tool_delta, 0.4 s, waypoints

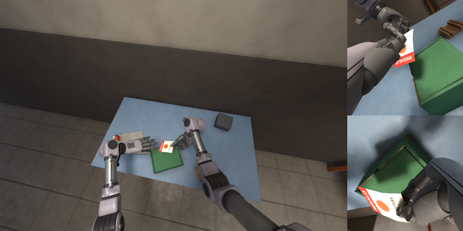R -6 793 234, -86 22 -45, 27 96 -6, 0, tips 15 41 124, 21 52 125, 5 52 125, -12 42 56, -28 39 51. L -196 809 202, 24 97 8, -92 26 -30, 29, tips 55 -104 74, 30 -143 97, 5 -153 102, -20 -145 98, -44 -122 86. Base. Head -12 60. Camera 978, 0 87 50, 100 0 0

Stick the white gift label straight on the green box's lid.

R499500500t502515494i499490496m500494497r500500500l500500501 L501499500500500500501t500500500i500500500r501501500l500500500 B491446579
